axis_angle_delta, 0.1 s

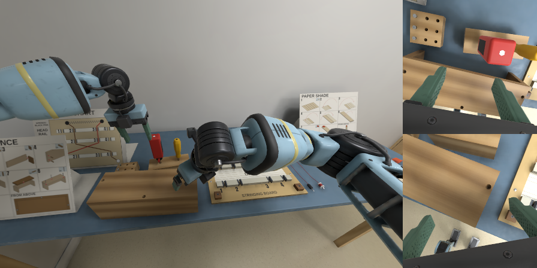R 438 -8 188, 35 24 -90, 56 -83 0, 110. L 575 180 256, 10 -5 -99, 2 -100 5, 68. Base. Camera 159 -9 548, 82 -8 -57, -10 -99 0

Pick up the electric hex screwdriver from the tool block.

right position: 0.0 0.0 0.1; rotation: -0.41 -0.05 0.91 0.3
left position: 3.0 -2.8 0.2; rotation: 0.38 0.69 0.62 4.8
base: 0.0 0.0 0.0
